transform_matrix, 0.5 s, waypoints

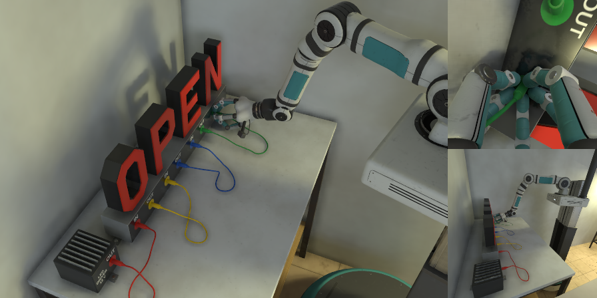R 783 -21 44, 89 31 -34, 45 -47 76, 17, tips 0 -18 144, 15 -6 143, 10 12 143, -9 13 143, -16 -4 144. Base. Camera -34 977 1117, 44 -56 -70, -78 -62 0
matrix: -0.074 0.454 0.888 0.783 0.828 -0.468 0.309 -0.021 0.556 0.758 -0.341 0.044; gripper: 0.017; thumb: 0.000 -0.018 0.144; index: 0.015 -0.006 0.143; middle: 0.010 0.012 0.143; ring: -0.009 0.013 0.143; little: -0.016 -0.004 0.144
base: 0.000 0.000 0.000

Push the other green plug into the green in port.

matrix: -0.074 0.454 0.888 0.776 0.828 -0.469 0.309 -0.023 0.556 0.758 -0.341 0.044; gripper: 0.038; thumb: 0.000 -0.025 0.146; index: 0.023 -0.008 0.146; middle: 0.017 0.023 0.148; ring: -0.015 0.021 0.147; little: -0.024 -0.008 0.146
